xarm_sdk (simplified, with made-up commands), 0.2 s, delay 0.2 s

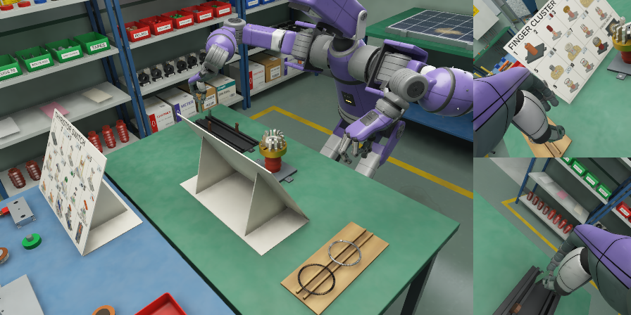R 470 -402 143, 0 0 -100, 20 -98 0, 2, tips 15 34 124, 16 58 125, 6 44 69, -10 40 60. L 439 305 203, 0 0 -100, -90 43 0, 33, tips 15 -22 124, 24 -71 125, 6 -71 125, -10 -40 66. Base. Camera 1175 740 794, -49 -65 -58, -76 64 -7
right.set_servo_cartesian([469.8, -401.7, 143.2, 179.9, -0.2, 11.7])
right.set_gripper_position(14)
right.move_thumb(15.0, 34.2, 123.6)
right.move_index(16.4, 57.8, 125.3)
right.move_middle(6.5, 43.9, 69.2)
right.move_ring(-9.7, 40.3, 60.4)
left.set_servo_cartesian([439.2, 305.3, 203.4, -179.7, 0.1, -115.2])
left.set_gripper_position(297)
left.move_thumb(15.1, -22.4, 124.2)
left.move_index(23.9, -70.8, 125.5)
left.move_middle(5.8, -71.1, 124.8)
left.move_ring(-10.2, -39.8, 66.1)
base.move(0.0, 0.0, 0.0)

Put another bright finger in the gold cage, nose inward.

right.set_servo_cartesian([475.9, -291.3, 179.4, 179.8, 0.1, 32.8])
right.set_gripper_position(0)
right.move_thumb(15.9, 43.9, 120.5)
right.move_index(17.9, 47.6, 121.9)
right.move_middle(6.5, 43.9, 65.1)
right.move_ring(-9.7, 40.8, 57.8)
left.set_servo_cartesian([439.5, 305.0, 203.6, -179.7, 0.1, -115.2])
left.set_gripper_position(298)
left.move_thumb(15.0, -22.5, 124.2)
left.move_index(23.9, -71.3, 125.5)
left.move_middle(5.9, -71.5, 124.9)
left.move_ring(-10.3, -39.8, 66.2)
base.move(0.1, 0.0, 0.0)
